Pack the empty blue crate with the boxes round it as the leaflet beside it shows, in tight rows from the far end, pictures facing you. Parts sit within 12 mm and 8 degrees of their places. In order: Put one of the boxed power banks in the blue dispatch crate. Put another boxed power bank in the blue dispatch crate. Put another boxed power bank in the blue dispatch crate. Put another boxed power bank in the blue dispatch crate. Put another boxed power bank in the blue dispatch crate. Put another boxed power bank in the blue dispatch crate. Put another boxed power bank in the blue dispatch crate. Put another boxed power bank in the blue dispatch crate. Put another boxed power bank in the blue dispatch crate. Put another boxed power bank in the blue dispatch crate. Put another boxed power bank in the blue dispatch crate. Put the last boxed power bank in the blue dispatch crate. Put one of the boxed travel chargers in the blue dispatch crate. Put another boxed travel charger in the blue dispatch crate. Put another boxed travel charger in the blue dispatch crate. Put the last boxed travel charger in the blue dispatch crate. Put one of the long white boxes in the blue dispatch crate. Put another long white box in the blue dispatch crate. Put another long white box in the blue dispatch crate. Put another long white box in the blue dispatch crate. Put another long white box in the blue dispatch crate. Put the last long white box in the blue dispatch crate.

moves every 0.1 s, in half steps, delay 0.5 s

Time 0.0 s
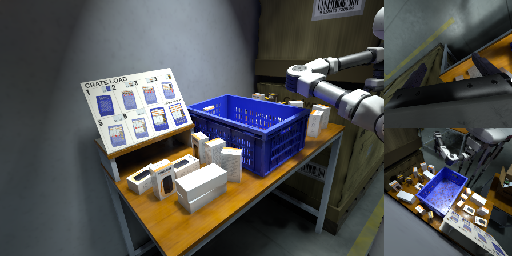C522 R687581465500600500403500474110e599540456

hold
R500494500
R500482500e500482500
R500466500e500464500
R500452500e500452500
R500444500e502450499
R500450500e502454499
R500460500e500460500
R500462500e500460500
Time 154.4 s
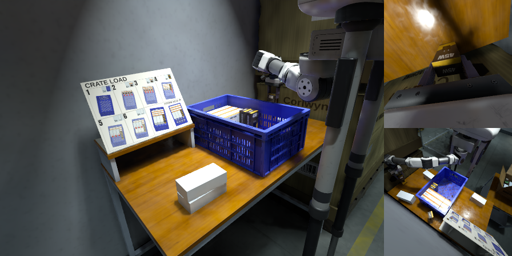C522 R625597594499600500451500587057e582527515

R454408406498508501500e422438432
R455408408499520498500e420468435
R456412415501550497500e419502443
R458420423501578497500e428508447
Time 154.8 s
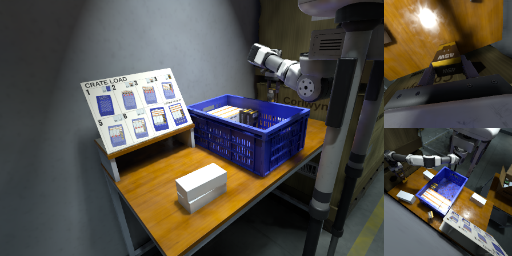C522 R622586588499600500451499587057e573517510

R463428431502594499500e443502450
R467432436504596498500e450500451
R468438438505596497500
R469444439505596497500
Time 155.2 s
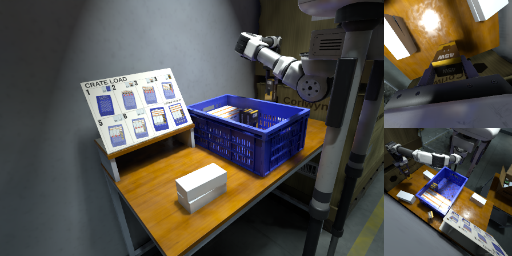C522 R613567570499600501454499589057e555505496

R469452439504598500500e460504453
R468460438507598501500e460510453
R466472434507596501500
R465482432507594501500e458524448
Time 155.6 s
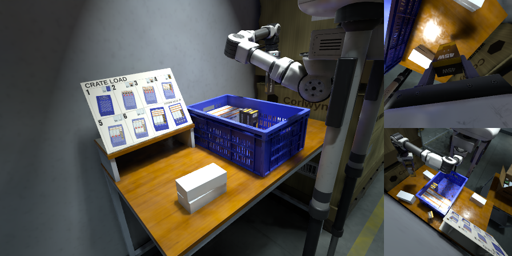C522 R604550553501600502516497599057e542506486

R466492434507594501500e461516441
R466496434508596503500e462512434
R466498434510596502500e464506426
R466498434510596502500e469498417
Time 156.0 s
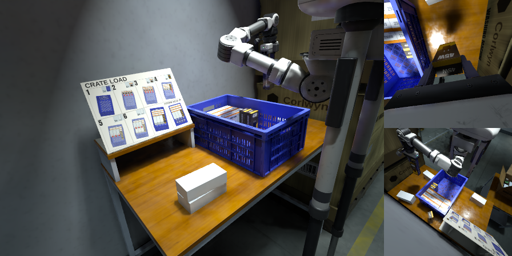C522 R597540540504600505575494566057e533508476

R466500434511594503500e473498413
R465500432512594505500e476504413
R465498432512596505500e479510414
R465498432512596505500e486502406
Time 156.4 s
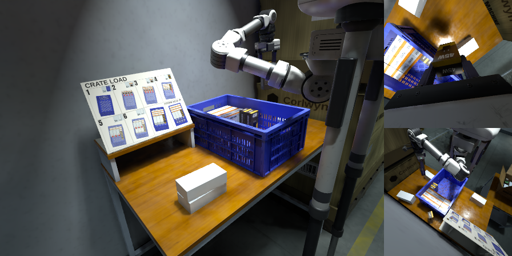C522 R590537526507600507600493503057e525512464

R465500431512594505500e488510403
R464504429514594506500e495512397
R465518432514596506500e494528400
R471536439514596506500e498534404
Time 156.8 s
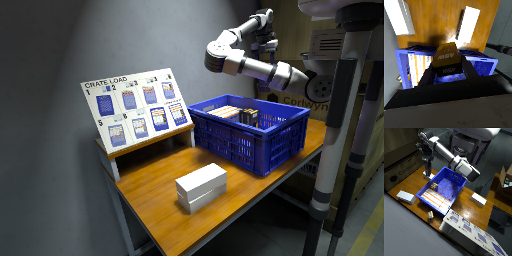C522 R583537512510599509580498439057e519512446

R480564456515594508500e495558433
R487584475518594509500e490588467
R495602491518594509500e489596479
R499612498515588508500
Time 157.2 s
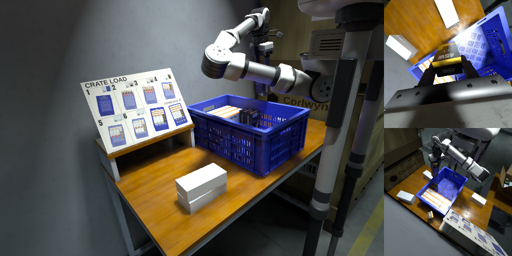C522 R575538498513599511524508403057e516515426

R500622500510558506500
R501626502505524502500e508590476
R500614500
R498592501500500500500
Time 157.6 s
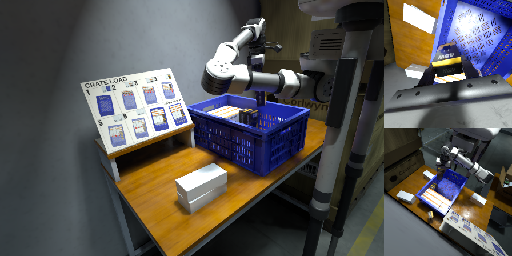C522 R570550488515598513457519412057e514527412

R498556501
R498524501
hold
hold
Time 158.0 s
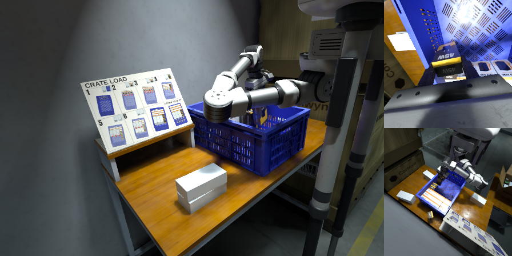C522 R570575488518597514424522439057e514548408

hold
hold
R497508513
R494518523
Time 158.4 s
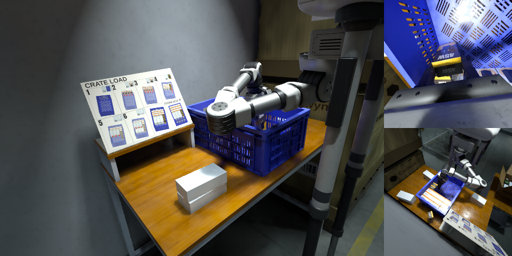C522 R570589488517598514424522439057e516556405

R494522528
R496520522503500501510
R497510513503500501505
R498502505
hold
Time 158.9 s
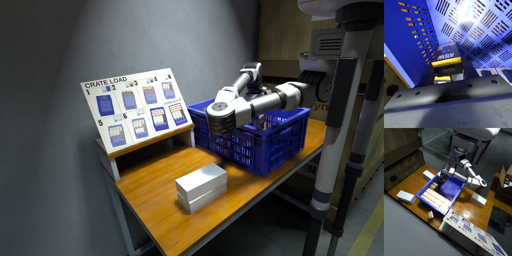C522 R570589489517598514424522439057e516556406

hold
hold
hold
hold
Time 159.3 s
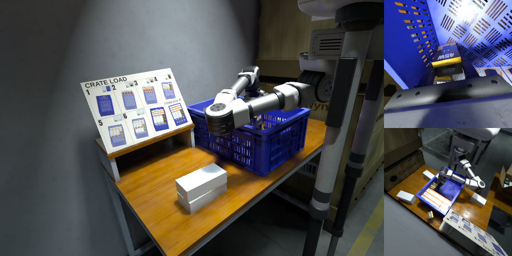C522 R569593494517597514424522439057e516558409

R498476496
R495452496
R495438496
R496436497498500501500
R497430499493500508500
